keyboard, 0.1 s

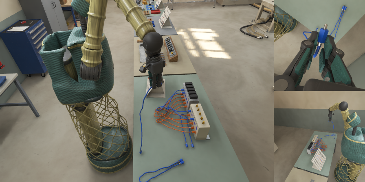R 70 550 702, 7 100 2, 37 -1 -93, 15. Base. Camera 1141, -3 65 76, 100 5 0

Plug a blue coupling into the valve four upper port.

> d1 r7 w2 e5 x15
